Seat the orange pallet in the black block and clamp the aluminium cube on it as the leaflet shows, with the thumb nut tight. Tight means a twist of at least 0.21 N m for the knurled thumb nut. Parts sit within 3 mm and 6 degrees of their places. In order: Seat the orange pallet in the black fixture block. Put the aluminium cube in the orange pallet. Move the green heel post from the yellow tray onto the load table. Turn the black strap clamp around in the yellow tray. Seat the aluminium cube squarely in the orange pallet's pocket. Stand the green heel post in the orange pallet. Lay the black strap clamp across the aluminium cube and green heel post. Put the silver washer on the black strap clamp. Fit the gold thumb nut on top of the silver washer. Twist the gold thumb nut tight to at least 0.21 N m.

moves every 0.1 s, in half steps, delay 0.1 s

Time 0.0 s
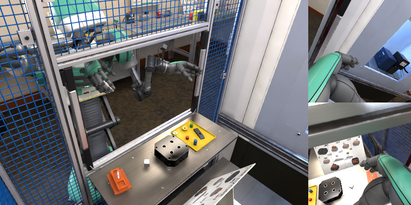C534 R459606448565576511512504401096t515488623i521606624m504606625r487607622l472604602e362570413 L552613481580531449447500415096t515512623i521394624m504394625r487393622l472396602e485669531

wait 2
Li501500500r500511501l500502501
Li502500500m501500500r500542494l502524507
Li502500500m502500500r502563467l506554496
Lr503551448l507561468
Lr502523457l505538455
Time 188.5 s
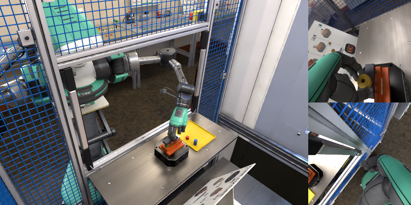C534 R415610438576558531471571436096t515488623i521606624m504606625r487607622l472604602e337614397 L529671439500600500532500595026t518474624i523430625m506436624r490457556l478458551e522618543

Lt499506500i500494500m500494500r500501501l500501501
Lt498508499i501494500m501491500r500502504l500500503
Lt498506500i501497500m501490500l500501504
Lt499502500i500501500m500495500r500502504l501502506
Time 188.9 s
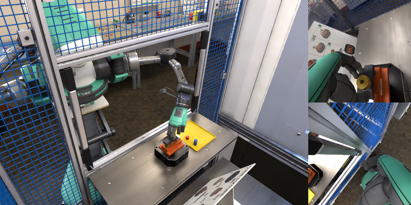C534 R415610438576558531471571436096t515488623i521606624m504606625r487607622l472604602e337614397 L528671439500600500532500595039t516480624i524424625m506428625r490459559l478458553e522618543

Li500502500m500499500r500501505l501502504
hold
Lr500499503l500500502
Lt499500500m500501501r500500502
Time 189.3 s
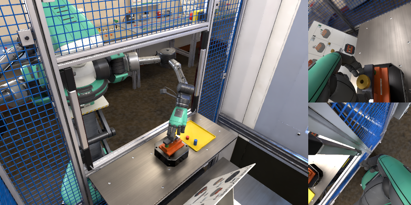C534 R415610438576558531471571436096t515488623i521606624m504606625r487607622l472604602e337614397 L528671439500600500532500595041t516481624i524426625m506425625r490460565l478460559e522618543

hold
L498494501t500503500i500496500m500497500r500500501l501501501
L498472501t500509500i500491500m500491500
L498448501500498500500t500514500i500486500m500485500
L490434510496488498500i500489500
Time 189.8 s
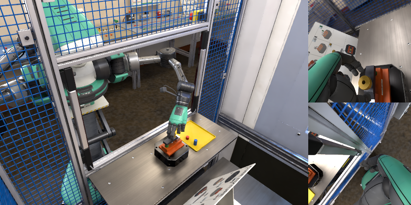C534 R415610438576558531471571436096t515488623i521606624m504606625r487607622l472604602e337614397 L528667439500600500532500595052t515486624i524420625m506420625r490460566l479461560e522618543

L481432521492478496500t500507500
L476440527489470493500
L474452531487468493500
L472462532487466493500
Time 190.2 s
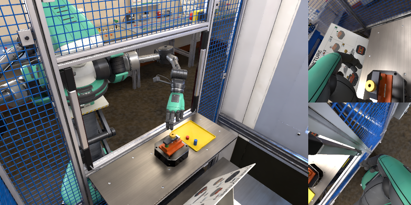C534 R415610438576558531471571436096t515488623i521606624m504606625r487607622l472604602e337614397 L524654444504600494515506599070t515496624i524411625m506410625r490460566l479461560e520617551

L471464531488466494500
L472464530488468494500
L474466528488470494500
L479474522490476497500
